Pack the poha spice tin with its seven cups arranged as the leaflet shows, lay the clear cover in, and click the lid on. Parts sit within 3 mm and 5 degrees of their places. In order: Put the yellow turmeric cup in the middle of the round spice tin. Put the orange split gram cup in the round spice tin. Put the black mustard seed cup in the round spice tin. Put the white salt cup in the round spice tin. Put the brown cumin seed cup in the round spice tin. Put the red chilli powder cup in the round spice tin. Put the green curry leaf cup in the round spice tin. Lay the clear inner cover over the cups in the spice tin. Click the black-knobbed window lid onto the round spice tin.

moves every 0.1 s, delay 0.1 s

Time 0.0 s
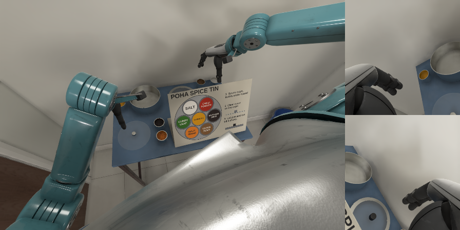C557 R541601368500600500444500583096t515488623i521606624m504606625e612528309 L455602315500600500556500417096t515512623i521394624m504394625e438598245 E467556

hold
R502500503500505500500
R505500507500512500500
R508500509500517500500
R509500510501519500500
R509500511501520500500
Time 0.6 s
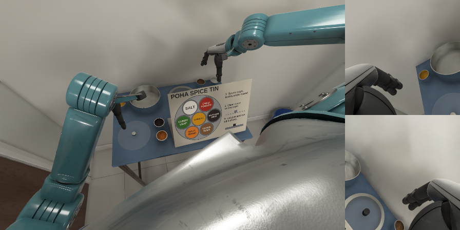C557 R543601371500600500460500592096t515488623i521606624m504606625e612530310 L455602315500600500556500417096t515512623i521394624m504394625e438598245 E467556

R509500511500520500500
R509500511500519499500
R509500511500519499500
R509500510500520500500
R509500510500520500500
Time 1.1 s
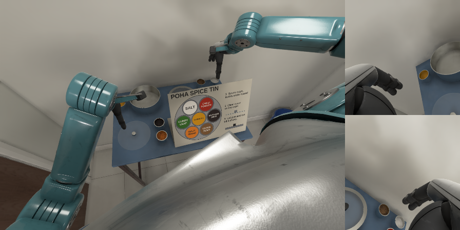C557 R548601376500600500496500600096t515488623i521606624m504606625e611541312 L455602315500600500556500417096t515512623i521394624m504394625e438598245 E467556

R508500510500519499500
R508500510500517499500
R506500507500512500500
R502501503500506500500
hold
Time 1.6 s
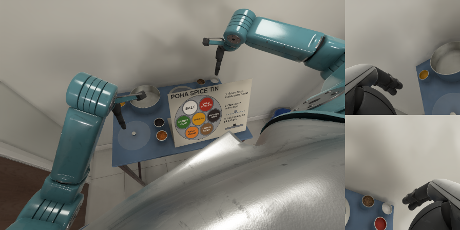C557 R552601381500600500523500597096t515488623i521606624m504606625e607554315 L455602315500600500556500417096t515512623i521394624m504394625e438598245 E467556

R500500500
hold
E497499
E480492
E451481
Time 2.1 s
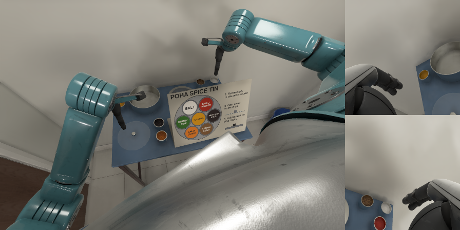C556 R551601381500600500524500597096t515488623i521606624m504606625e606555316 L454602314500600500556500417096t515512623i521394624m504394625e437598245 E466556

E417467
E389456
E372449
E370449
E383454
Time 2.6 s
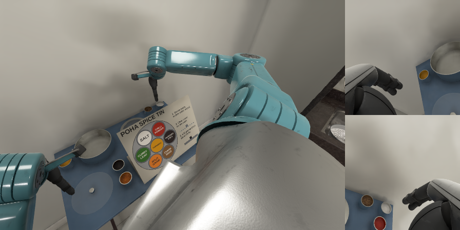C545 R469606383500600500473500596096t515488623i521606624m504606625e549560354 L419607277500600500590500456096t515512623i521394624m504394625e439603208 E437544

E410464
E446478
hold
hold
hold
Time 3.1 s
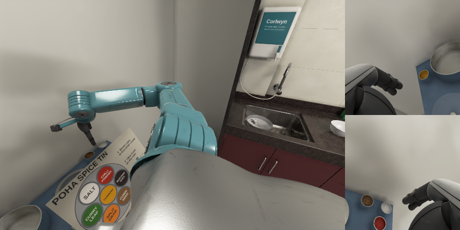C536 R413609358500600500438500579096t515488623i521606624m504606625e498563361 L406610241500600500600500493096t515512623i521394624m504394625e451606185 E414535

hold
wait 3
Le487492489
Le474482479
Le469476475
Le470472477
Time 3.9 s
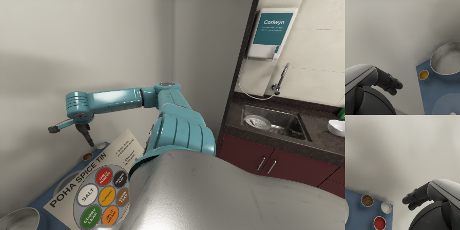C536 R412610358500600500438500578096t515488623i521606624m504606625e498563361 L406610241500600500600500494096t515512623i521394624m504394625e445603180 E414535

Le472469479
Le474466481
Le475463483
Le477459485
Le480457489
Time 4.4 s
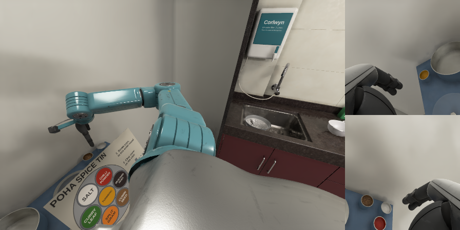C536 R412609358500600500438500578096t515488623i521606624m504606625e498563361 L406610241499600500600501494096t515512623i521394624m504394625e431586170 E414535

Le483455492
Le486454495
Le489452497
Le494467500
hold
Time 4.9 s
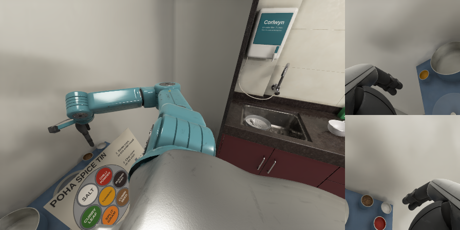C536 R412609358500600500438500578096t515488623i521606624m504606625e498563361 L406610241499600500600501494096t515512623i521394624m504394625e423562166 E414535

hold
hold
hold
B501499495
B502496488
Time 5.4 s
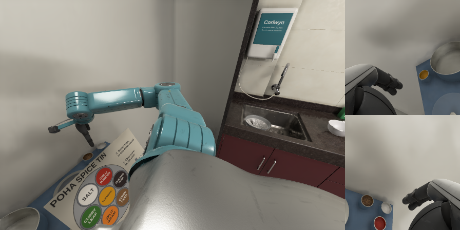C536 R412610358500600500438500578096t515488623i521606624m504606625e498563361 L406610241500600500600500494096t515512623i521394624m504394625e422559166 E414535

B503494479
B504491471
B505489464
B506487457
B507485450
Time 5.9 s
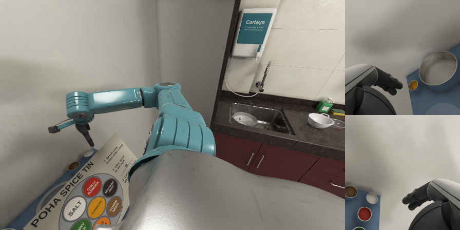C536 R412609358500600500438500578096t515488623i521606624m504606625e496563360 L406610241500600500600500494096t515512623i521394624m504394625e424559164 E414535

B508483444
B509482438
B509480433
B509479429
B510478426
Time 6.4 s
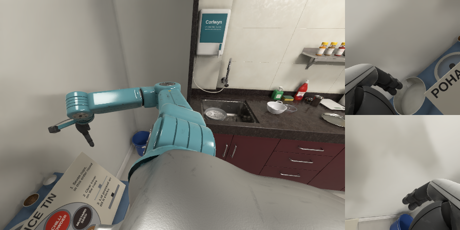C536 R412609358500600500438500578096t515488623i521606624m504606625e495563360 L406610241500600500600500494096t515512623i521394624m504394625e425559163 E414535

B510477423
B510476421
B511476420
B511476419
B510476420
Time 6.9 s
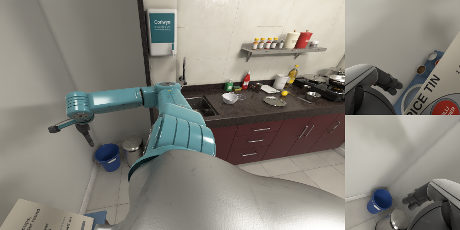C536 R412610358500600500438500578096t515488623i521606624m504606625e494563359 L406610241500600500600500494096t515512623i521394624m504394625e425559162 E414535

B510476422
B510477424
B510478427
R500500499501500500500 B510479431
B509481436
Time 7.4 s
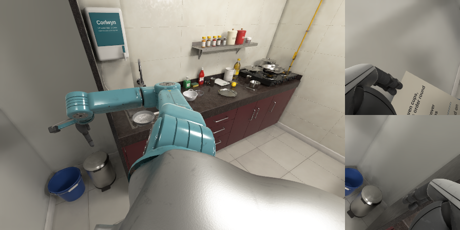C536 R412610358500600500438500578096t515488623i521606624m504606625e495563360 L406610241500600500600500494096t515512623i521394624m504394625e425559162 E414535

B508483441
R501499500 B507484447
B506486453
B506488460
B505490467
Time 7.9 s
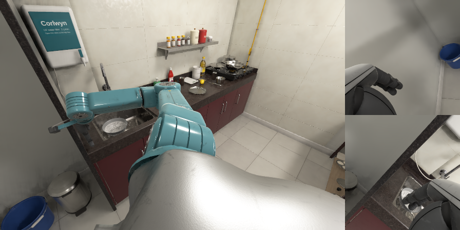C536 R412609358500600500438500578096t515488623i521606624m504606625e496563360 L406610240500600500600500494096t515512623i521394624m504394625e423559164 E414535

B504493475
B502495483
B501498491
hold
hold
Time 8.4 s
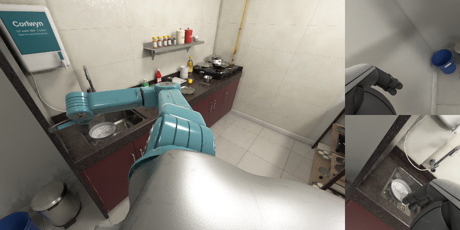C536 R412609358500600500438500578096t515488623i521606624m504606625e498563361 L406610240500600500600500494096t515512623i521394624m504394625e422559166 E414535

hold
hold
hold
E504501
E517501
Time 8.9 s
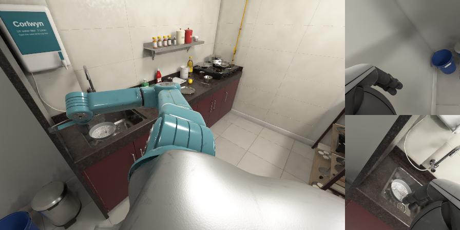C536 R412609358500600501438500578096t515488623i521606624m504606625e498563361 L406610241500600500600500494096t515512623i521394624m504394625e422559166 E414535

E537503
E561504
E585506
E607507
E627508
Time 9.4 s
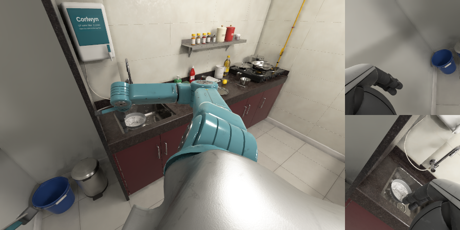C537 R445609375500600501458500591096t515488623i521606624m504606625e529563359 L412610263500600500596500471096t515512623i521394624m504394625e410559186 E427536

E644509
E659510
E669511
E676511
E678512
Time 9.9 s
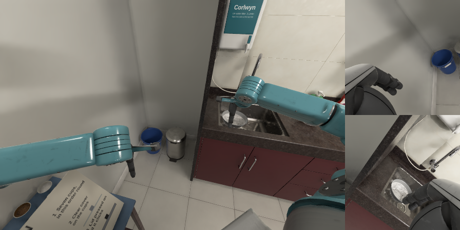C540 R583608365501600500544500590096t515488623i521606624m504606625e622562289 L474609321500600500537500407096t515512623i521394624m504394625e413557274 E479539

E676512
E671511
E662510
E649510
E633509
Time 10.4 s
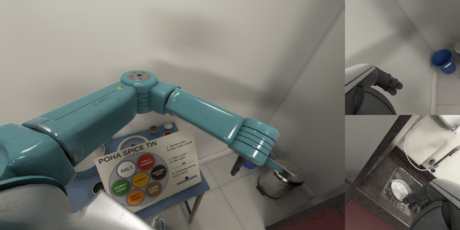C543 R660606256501600500597500524096t515488623i521606624m504606625e627560177 L556607310500600500453500412096t515512623i521394624m504394625e481556326 E529542

E614507
E592506
E568504
E543503
hold
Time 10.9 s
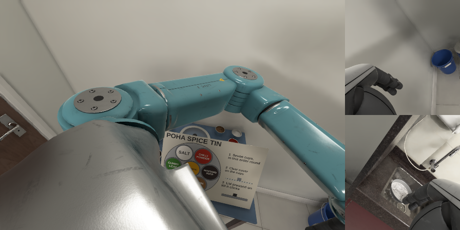C545 R646605157500600500592500461096t515488623i521606624m504606625e573560113 L595606263500600500410500457096t515512623i521394624m504394625e544555320 E565545

hold
hold
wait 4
Lm500502500
Li498500500m500519499
Li496500500m500544485
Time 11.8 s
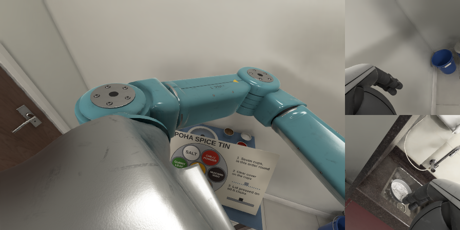C546 R642605150500600499590500457096t515488623i521606624m504606625e567559110 L596606258500600500408500462096t515512623i521394624m504394625e549555318 E568545

Li495500500m501556462
Li496500500m502543456
Lm502520467
hold
Lm500502493
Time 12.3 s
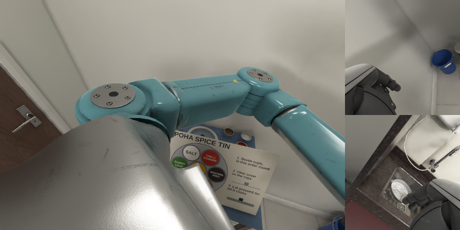C546 R642605150500600499590500457096t515488623i521606624m504606625e567559110 L596606258500600500408500462072t515512623i516395624m506456580e549555318 E568545

Li500503501m500500495
L498500510t500494501i500511501m500500496
L495501526t500489501i500515501
L492502542t500488501i500509500
L489502551i500505500e471497541
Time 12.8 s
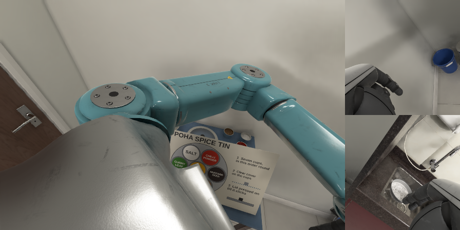C546 R642606150500600500590500457096t515488623i521606624m504606625e567559110 L595607265500600500408500462058t515505624i516407625m506456574e546555323 E568545

L487501554t500494500e465495543
L485500554t500497500i500504500e460494542
L482500553t500493501i500508501m500500498e456495539
L480500553t500498500i499500500m500500501e453495535
L478501553m500500501e449496531
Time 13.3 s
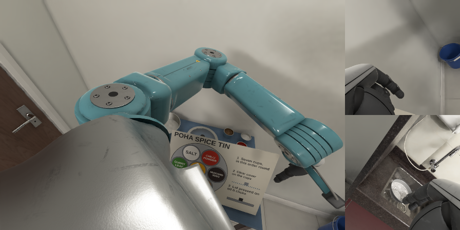C546 R642606150500600500590500457096t515488623i521606624m504606625e567559110 L587607293500600500407500462045t515495625i516414626m506456573e527553345 E568545

L476500551m500500501e446495527
L474499550e443493523
L472499549
L470499548
L469499546
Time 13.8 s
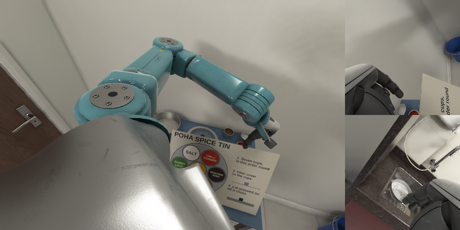C546 R642606150500600500590500457096t515488623i521606624m504606625e567559110 L573607320500600500407500462047t515496624i515410625m506456574e497550358 E568545

L467499545
L465499544
L463499543
L461500541
L460500540
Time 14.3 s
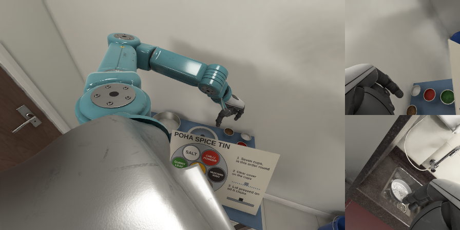C546 R642605150500600500590500457096t515488623i521606624m504606625e567559109 L554606343500600500407500462047t515496624i515410625m506456574e465547358 E568545

L459500539
L458500537e455497479
L457501536500499500500
L456501535500498500500
L455502534500497500500
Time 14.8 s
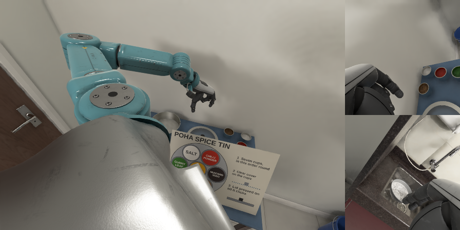C546 R642605150500600500590500457096t515488623i521606624m504606625e567559109 L532606363501600500408500461047t515496624i515410625m506456574e440544347 E568545

L454502533500496500500
L453503532500495501500e476497478
L453504531501495501500e479500479
L453506530501496500500e484501482
L452507530500496500500e486502484
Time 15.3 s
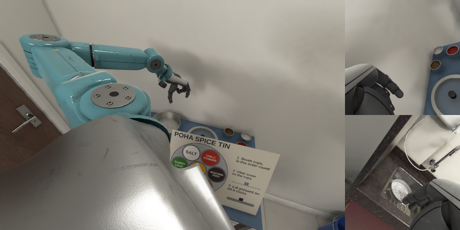C546 R642605150500600500590500457096t515488623i521606624m504606625e567559109 L507608380501600500411501454047t515496624i515410625m506456574e426541335 E568545

L452507529500496501500e488506486
L452508528500496501500
L451510528500496500500
L452511527500496500500
L452512527500496501500
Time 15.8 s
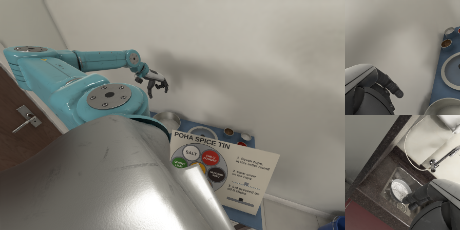C546 R642606150500600500590500457096t515488623i521606624m504606625e567559110 L481613395501600500415501448047t515496624i515410625m506456574e420546328 E568545

L452514527501497501500
L453515527
L457515524
L464514521
L475510514
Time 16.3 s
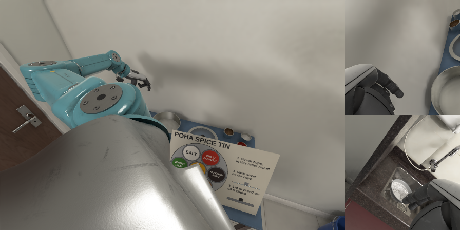C546 R642606150500600500590500457096t515488623i521606624m504606625e567559109 L457620408501600500417501445047t515496624i515410625m506456574e422555329 E568545

L489504506
hold
hold
hold
L500501501
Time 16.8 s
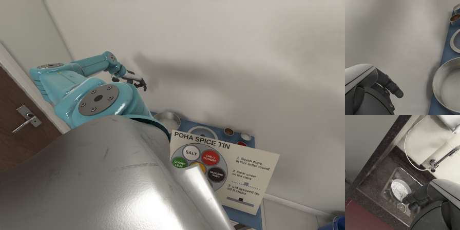C546 R642606150500600500590500457096t515488623i521606624m504606625e567559110 L453622411500600501417501445047t515496624i515410625m506456574e424557331 E568545

R500504500e500505500 L500504501e501507500
R500509500e500511500 L500509500e501514499
R500515500e500517500 L500514500e501519499
R500520500e500520500 L500519500e501522500
R500525500e500523500 L500524500e502526500
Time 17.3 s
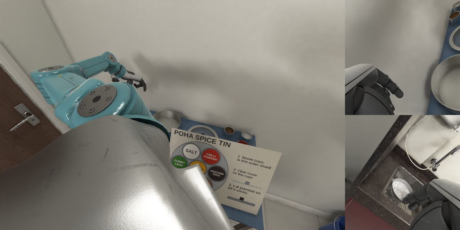C546 R642606150500600500590500457096t515488623i521606624m504606625e566559109 L452622411500600501417500445047t515496624i515410625m506456574e424558331 E568545

R501525500e500523500 L500526500e503526500
R500523500e501520500 L500523500e502523500
R500521500e501519500 L500521500e502522500
R500519500e501518500 L500519500e502521500
R500518500e501516500 L500518500e502520500
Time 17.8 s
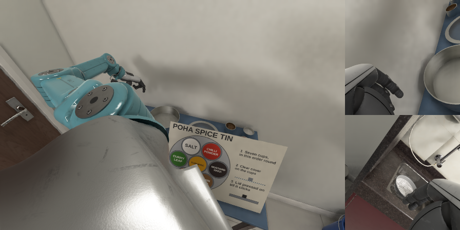C546 R641608149500600499590500457096t515488623i521606624m504606625e565560109 L451624410500600501417500445047t515496624i515410625m506456574e424560330 E568545

R500517500e501514499 L500517500e501518500
R500520500e501517499 L500520500e502521500
R500521500e501517499 L500521500e502523500
R500521500e502517499 L500521500e502523500
R500522500e502517499 L500522500e503524500
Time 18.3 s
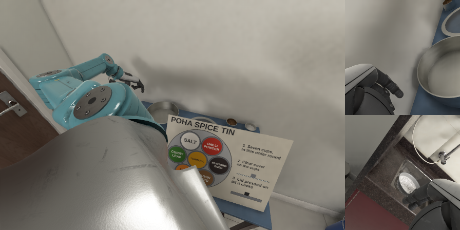C546 R639607149500600499590499457096t515488623i521606624m504606625e564558108 L449623409500600501417500445047t515496624i515410625m506456574e423560329 E568545

R500522500e502515499 L500522500e503524500
R500522500e502513499 L500522500e503524500
R500521500e502511499 L500521500e503523500
R500521500e503509499 L500521500e503523500
R500522500e503505499 L500521500e503524500
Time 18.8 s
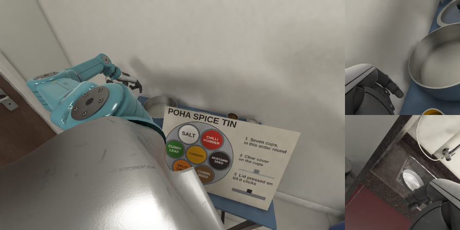C546 R636607147500600499590500457096t515488623i521606624m504606625e562554106 L446623408500600501417500445047t515496624i515410625m506456574e421561328 E568545

R500520500e505494500 L500520500e503524499
R500514500e505487501 L500516500e502521499
R500508500e503490501 L500510500e502516500
Re500496500
hold
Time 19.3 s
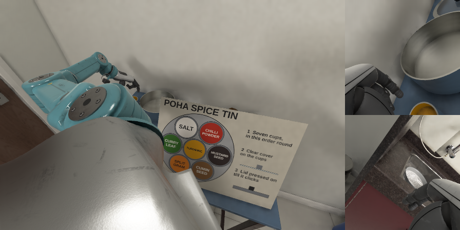C546 R634605146500600499590499457096t515488623i521606624m504606625e561541105 L444621407500600501417501445047t515496624i515410625m506456574e420562326 E568545

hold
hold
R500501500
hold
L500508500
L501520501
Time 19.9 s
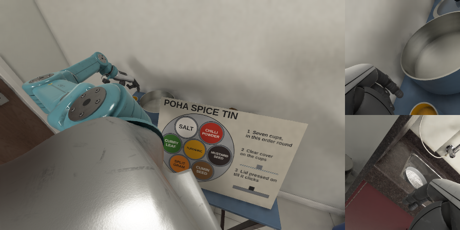C546 R633605146500600500590500457096t515488623i521606624m504606625e561541105 L444621407500600501417501445047t515496624i515410625m506456574e420563326 E568545

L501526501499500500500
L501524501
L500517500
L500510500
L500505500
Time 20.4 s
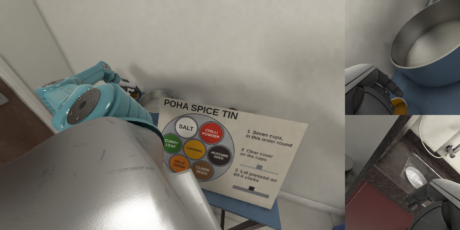C546 R633605146500600499590500457096t515488623i521606624m504606625e561541105 L444632407500600500417500445047t515496624i515410625m506456574e423568328 E568545

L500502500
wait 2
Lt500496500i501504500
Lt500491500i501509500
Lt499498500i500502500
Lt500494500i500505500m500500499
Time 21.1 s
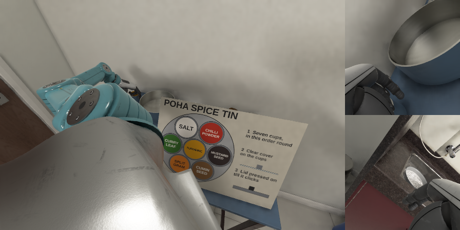C546 R633605146500600500590500457096t515488623i521606624m504606625e561541105 L444633407500600500417500445040t516491624i516416625m506456574e424568328 E568545

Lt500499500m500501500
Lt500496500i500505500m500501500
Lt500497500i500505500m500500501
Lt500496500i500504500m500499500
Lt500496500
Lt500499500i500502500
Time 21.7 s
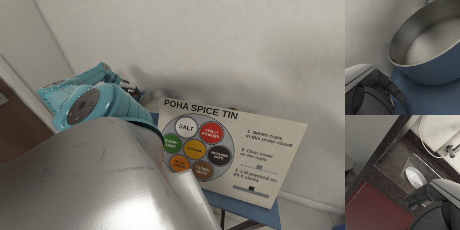C546 R633605146500600500590500457096t515488623i521606624m504606625e561541105 L444633407500600500417500445032t515486624i515422625m506456574e424568328 E568545

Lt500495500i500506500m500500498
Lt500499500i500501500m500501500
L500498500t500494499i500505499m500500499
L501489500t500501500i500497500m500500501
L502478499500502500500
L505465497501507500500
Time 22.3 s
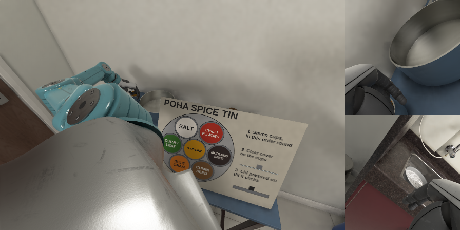C546 R633605146500600499590500457096t515488623i521606624m504606625e561541105 L444631407500600500417500445024t515481624i515426625m506456573e423567328 E568545

L511458495500511500500
L523462492500514500500
L535471490500514500500
L543484488500514500500
L546496486499514500500
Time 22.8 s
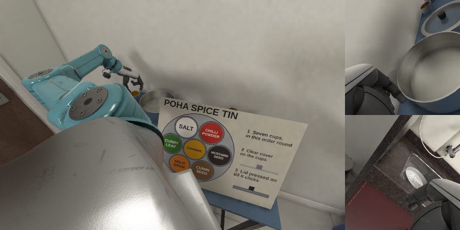C546 R633605146500600499590499457096t515488623i521606624m504606625e561541105 L453613404500600501408500462029t515483624i515423625m506456574e421560328 E568545

L547503486499514499500
L546506487500513499500
L541506488500511499500
L531504491500509500500
L517502495
